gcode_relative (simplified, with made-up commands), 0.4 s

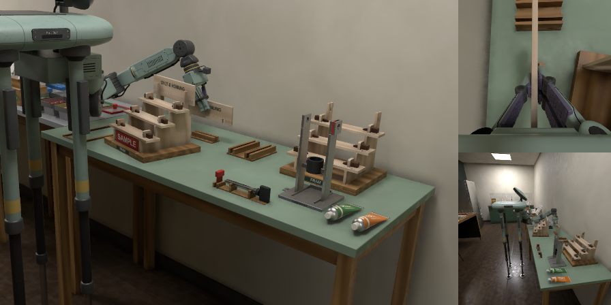R 670 -176 137, 6 -47 -88, -100 -2 -6, 8. Base. Camera -836 -1488 594, 75 59 -31, 63 -77 6

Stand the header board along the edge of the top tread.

G91 G1 X9.7 Y-25.8 Z92.2 A5.7 B-14.1 C2.5 S0.5
